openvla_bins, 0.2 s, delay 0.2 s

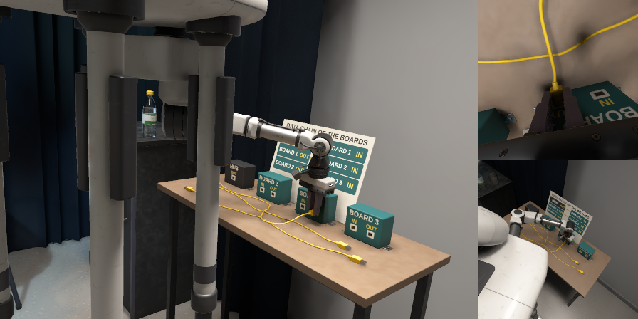R 245 165 1356, -6 95 32, -62 -28 73, 16. Camera 499, 7 -97 -23

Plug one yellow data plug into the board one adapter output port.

127 128 127 128 128 128 0
